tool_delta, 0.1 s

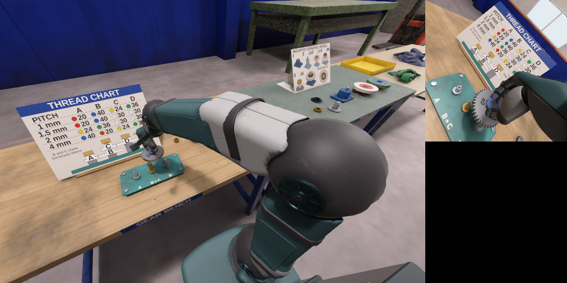R -231 437 404, 0 100 1, -73 0 68, 20, tips 15 29 124, 21 65 125, 4 63 124. Base. Camera 1446, 0 70 72, 100 0 0

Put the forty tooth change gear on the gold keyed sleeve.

R525503509501501495485t503523492i499484494m500496498 B500500500
